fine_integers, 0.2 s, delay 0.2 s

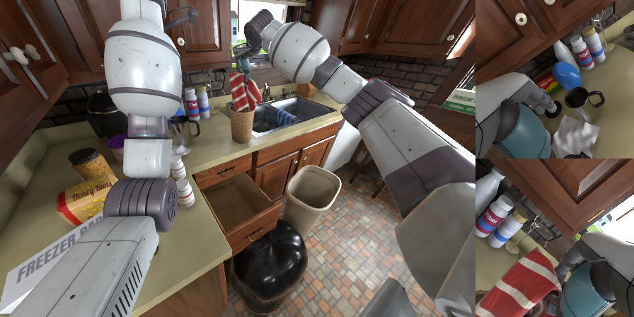R 933 -534 1247, 20 -29 -94, 97 -10 23, 0, tips 26 47 149, 29 77 152, 6 57 152. L 820 -145 1272, 0 0 -100, -100 0 0, 119, tips 21 13 152, 30 -130 154, 6 -130 154. Camera 201 -45 1429, 67 -41 -62, -52 -86 0
93348,-53353,124685,20981,18377,-573,0,2617,4743,14875,2915,7706,15160,641,5673,15232,81975,-14492,127232,22210,-22208,-15,11900,2140,1349,15195,2993,-12957,15361,583,-13008,15449

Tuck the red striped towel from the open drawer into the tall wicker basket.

92471,-50581,120353,22389,19155,443,0,2397,5456,14617,2910,7447,15134,639,5123,15014,81960,-14449,127234,22215,-22207,-15,11900,2140,1349,15195,2993,-12957,15361,583,-13008,15449
